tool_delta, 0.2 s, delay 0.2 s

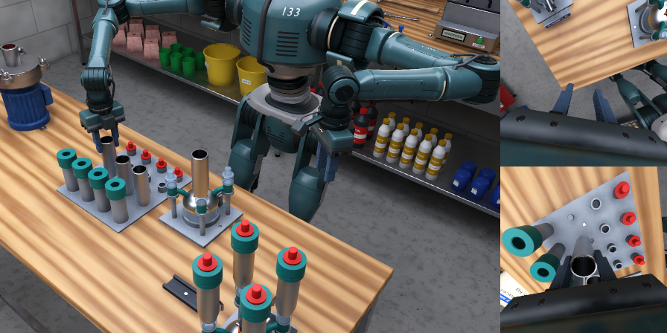R -378 809 1129, 0 100 0, 76 0 64, 40. L 190 643 831, 0 100 0, -27 0 96, 38. Base. Camera 949, 2 61 79, 100 -4 0

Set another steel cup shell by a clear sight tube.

R492545457500500466490 L500500500
